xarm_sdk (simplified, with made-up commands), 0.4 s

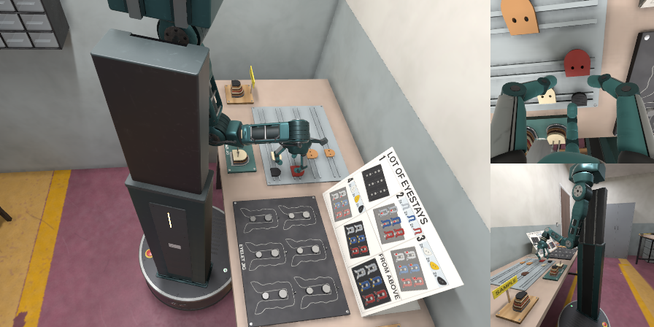R 135 -358 52, 0 1 -100, -96 28 0, 57, tips 0 -37 152, 31 18 152, -32 18 153. Base. Camera -618 -240 979, 60 4 -80, 19 -98 10
arm.set_servo_cartesian([135.3, -358.3, 52.4, 179.8, 0.4, -106.5])
arm.set_gripper_position(325)
arm.move_thumb(0.0, -36.6, 152.3)
arm.move_index(31.5, 18.2, 152.4)
arm.move_middle(-31.8, 18.4, 152.7)
base.move(0.0, 0.0, 0.0)

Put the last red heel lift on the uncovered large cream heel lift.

arm.set_servo_cartesian([134.5, -394.5, 35.0, 180.0, -0.2, -106.5])
arm.set_gripper_position(328)
arm.move_thumb(0.0, -37.1, 152.1)
arm.move_index(31.8, 18.8, 152.4)
arm.move_middle(-31.9, 18.2, 152.7)
